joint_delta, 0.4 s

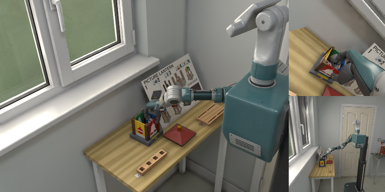R joints 32 34 -46 90 18 -58 44, 611 -147 129, 8 1 -100, 100 1 8, 36, tips 15 21 124, 24 72 125, 7 72 125, -10 40 66, -21 39 59. Torso joints 825. Base. Camera -240 871 1192, 54 -62 -57, -77 -64 -5

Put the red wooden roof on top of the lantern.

R486587487597534469430499t500500500i500500500m500500500r500500500l500500500
